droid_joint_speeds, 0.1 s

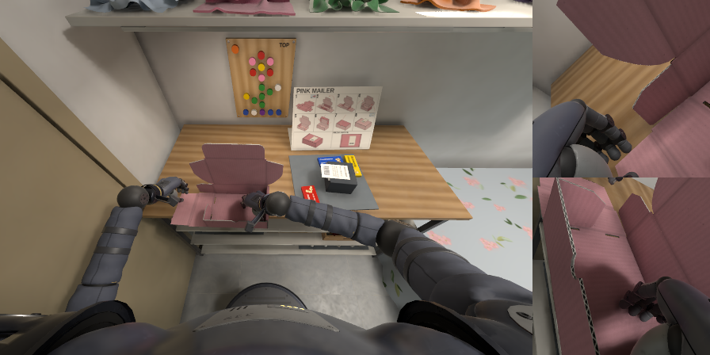R joints 39 21 -76 100 23 -57 32, 442 52 797, 2 1 -100, 69 72 2, 83, tips 15 -2 125, 21 96 125, 4 95 125, -12 96 122, -28 97 106. L joints -2 30 4 105 36 -60 -7, 504 339 830, 11 -3 -99, -98 17 -11, 20, tips 15 -29 124, 21 -64 125, 4 -64 125, -12 -65 122, -27 -67 110. Torso joints 746. Base. Head 0 53. Camera 124 0 1449, 61 0 -79, 0 -100 0

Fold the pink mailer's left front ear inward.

[0.00, 0.00, 0.00, -0.01, 0.00, 0.00, 0.00, 0.30, 0.000, 0.000, 0.000, 0.000, 0.000, 0.000, 0.000, 0.000, 0.000, 0.000, 0.000, 0.000, 0.000, 0.000, 0.000, 0.45, -0.25, -0.28, -0.46, -0.45, -0.03, 0.19, 0.79, 0.000, 0.000, 0.000, 0.000, 0.000, 0.000, 0.000, 0.000, 0.000, 0.000, 0.000, 0.000, 0.000, 0.000, 0.000, 0.000, 0.000, 0.000, 0.00, 0.00, 0.00]
